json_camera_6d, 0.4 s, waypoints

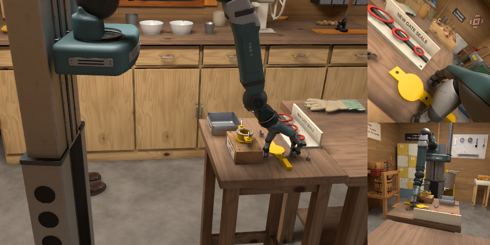R 325 104 1337, -3 90 42, 99 -3 12, 77, tips 15 2 124, 21 92 125, 4 96 124. Base. Camera 667, 3 -91 -42
{"arm": {"position": [0.325, 0.104, 1.337], "rotation": [-0.124, -0.425, 0.897, 0.992, -0.028, 0.124], "gripper": 0.077, "thumb": [0.015, 0.002, 0.124], "index": [0.021, 0.092, 0.125], "middle": [0.004, 0.096, 0.124]}, "base": [0.000, 0.000, 0.000]}

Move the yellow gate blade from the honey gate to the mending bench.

{"arm": {"position": [0.325, 0.104, 1.337], "rotation": [-0.125, -0.426, 0.896, 0.992, -0.028, 0.125], "gripper": 0.072, "thumb": [0.015, 0.003, 0.125], "index": [0.021, 0.090, 0.125], "middle": [0.004, 0.091, 0.125]}, "base": [0.000, 0.000, 0.000]}
